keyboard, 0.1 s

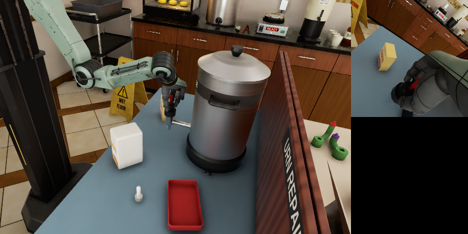R 19 533 873, 0 100 0, 46 0 89, 34, tips 21 28 148, 31 82 150, 7 81 150, -14 51 67. Camera 726, 4 56 83, 100 -7 0

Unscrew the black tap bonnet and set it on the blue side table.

> e9 z12 thumb -1 -3 0 index 0 2 0 middle 0 2 0 ring 0 -2 4
